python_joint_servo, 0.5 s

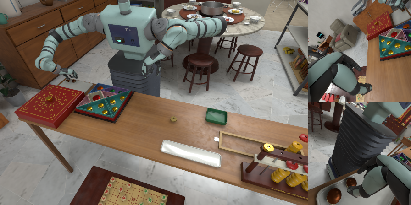R joints 21 72 -24 107 -115 121 54, 303 -349 39, -26 -15 -96, -50 87 0, 23, tips 13 15 104, 13 64 105, 5 37 62. L joints 70 100 -43 113 140 -74 1, 457 293 302, 0 0 -100, -61 80 0, 23, tips 13 -14 104, 12 -65 105, 5 -36 62. Torso joints 198. Base. Camera 1030 500 727, -68 -23 -70, -32 95 -1
right.servo_j([0.373, 1.265, -0.421, 1.866, -2.007, 2.112, 0.948])
right.gripper.move(0.023)
right.move_thumb(0.013, 0.015, 0.104)
right.move_index(0.013, 0.064, 0.105)
right.move_middle(0.005, 0.037, 0.062)
left.servo_j([1.215, 1.745, -0.742, 1.972, 2.445, -1.287, 0.022])
left.gripper.move(0.023)
left.move_thumb(0.013, -0.014, 0.104)
left.move_index(0.012, -0.065, 0.105)
left.move_middle(0.005, -0.036, 0.062)
torso.move(0.198)
base.move(0.000, 0.000, 0.000)

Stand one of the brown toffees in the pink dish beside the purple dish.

right.servo_j([0.368, 1.231, -0.454, 1.830, -2.033, 2.074, 0.939])
right.gripper.move(0.015)
right.move_thumb(0.013, 0.020, 0.104)
right.move_index(0.013, 0.058, 0.105)
right.move_middle(0.006, 0.037, 0.062)
